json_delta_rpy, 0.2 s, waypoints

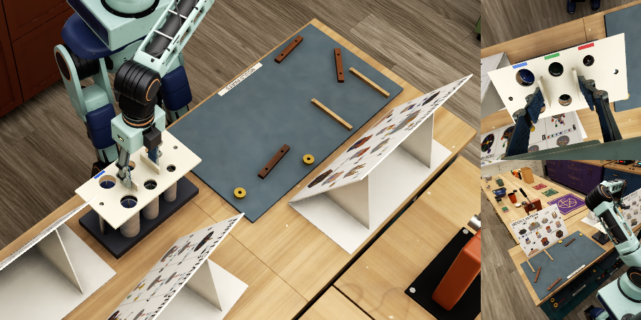R 486 -280 159, 0 0 -100, -14 99 0, 67. Base. Camera 1296 -801 1539, -41 42 -81, 62 78 9

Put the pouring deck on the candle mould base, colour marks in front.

{"arm": {"position": {"x": 0.7, "y": 0.4, "z": -10.3}, "grip": 0.42}, "base": {"forward": -0.1, "left": -0.1, "turn_left": 0.0}}
